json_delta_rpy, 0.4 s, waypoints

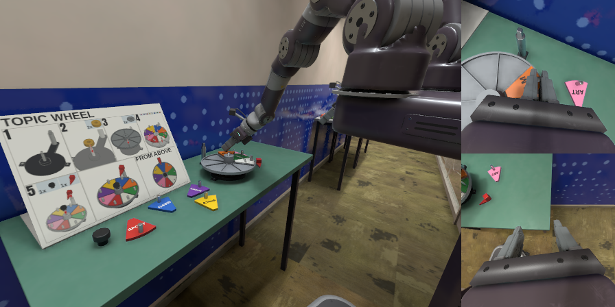R 480 -315 186, 54 31 -78, 50 -87 0, 62. L 621 130 80, 60 36 -71, 52 -86 0, 10. Base. Camera -139 621 361, 78 -53 -32, -55 -83 3

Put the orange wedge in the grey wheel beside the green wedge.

{"right": {"position": {"x": -0.8, "y": 0.0, "z": 0.6}, "rotation": {"roll": -0.1, "pitch": 0.0, "yaw": 0.0}}, "left": {"position": {"x": 0.3, "y": -0.8, "z": -8.7}, "rotation": {"roll": -0.1, "pitch": -0.1, "yaw": -0.6}, "grip": 0.42}, "base": {"forward": 0.1, "left": -0.1, "turn_left": 0.0}}
